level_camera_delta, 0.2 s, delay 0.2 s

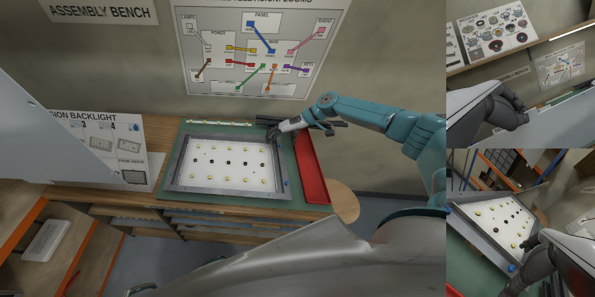R 244 542 459, -6 100 0, -99 -6 9, 93, tips 15 -9 124, 21 99 126, 4 100 125. L -450 53 177, 40 91 13, 0 15 -99, 0, tips 15 -41 124, 21 -52 125, 4 -53 124. Base. Head -20 52. Camera 621, 0 79 62, 100 0 0

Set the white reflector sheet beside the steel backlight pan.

R494499488500500499471t500513501i500484499m500480500 L500499500t503473487i498520489m501509495 B500500500 E501500
